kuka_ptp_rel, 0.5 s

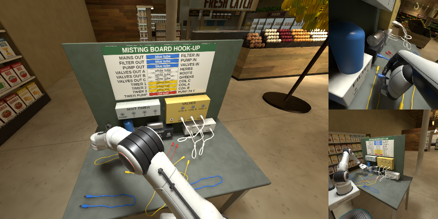R joints -55 46 83 -71 90 133, 561 388 856, 35 -1 -94, 21 -97 9, 0, tips 23 52 154, 26 80 156, 9 64 89, -14 61 80, -32 59 73. Torso joints 502. Base. Camera 29 163 1584, 81 3 -59, 4 -100 0

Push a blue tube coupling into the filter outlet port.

PTP_REL {A1 1.42, A2 3.56, A3 -6.23, A4 -1.45, A5 1.81, A6 -2.44}
